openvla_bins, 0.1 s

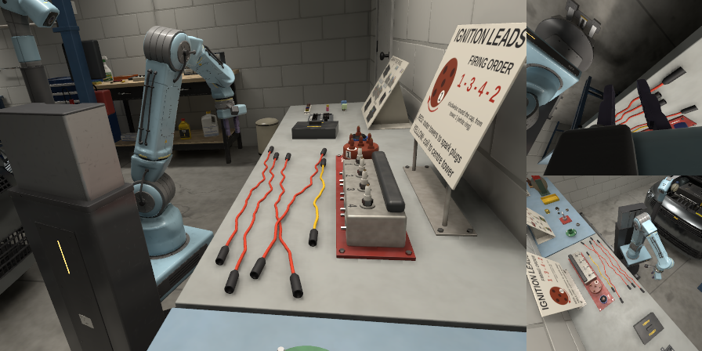R -123 -160 1282, 14 94 32, 78 -30 55, 30. Base. Camera 409, -9 -93 -37

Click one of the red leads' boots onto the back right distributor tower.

130 129 126 132 141 135 105 128 128 128
